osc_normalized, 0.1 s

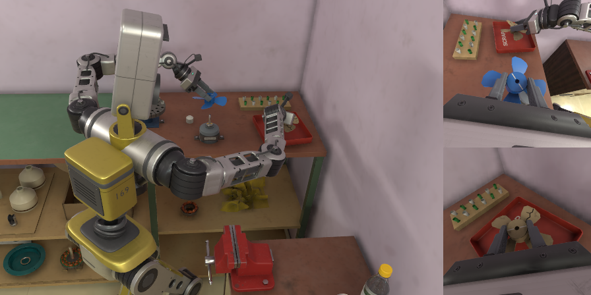R 747 -112 73, 80 20 -57, 24 -97 -1, 40. L 555 132 165, 40 -66 -64, -86 -52 0, 41. Base. Camera -559 -780 1006, 64 48 -61, 63 -78 5

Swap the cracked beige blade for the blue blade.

[0.000, 0.000, 0.000, 0.000, 0.000, 0.000, 0.45, -0.040, -0.039, 0.017, -0.002, 0.000, -0.113, 0.98, 0.000, 0.000, 0.000]
